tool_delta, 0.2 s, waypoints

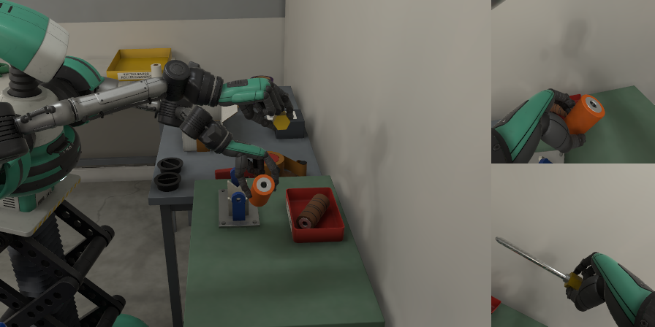R 60 427 958, 58 81 3, 81 -58 4, 9, tips 14 35 122, 14 72 124, 6 45 62, -10 43 56, -22 41 51. L 28 652 1068, 25 92 -31, -94 15 -31, 43, tips 16 -15 125, 25 -73 125, 7 -74 126, -10 -42 56, -22 -41 51. Camera 819, -1 48 88, 100 1 0

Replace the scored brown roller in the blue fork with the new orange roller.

R499481514500500500491t507539477i513443464m500500500r500500499l501499501 L454492477498473509485t503463489i498518495m499519493r500500500l501501501
